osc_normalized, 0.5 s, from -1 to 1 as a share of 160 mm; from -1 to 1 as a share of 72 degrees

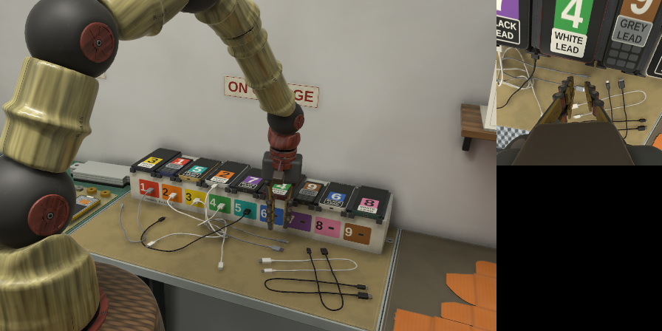R 600 -261 75, 7 1 -100, 10 -100 -1, 23. Base. Camera -448 -409 682, 89 20 -40, 23 -97 3

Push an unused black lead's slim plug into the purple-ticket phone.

[-0.101, -0.463, -0.055, -0.001, 0.024, 0.139, 0.65, 0.000, 0.000, 0.000]
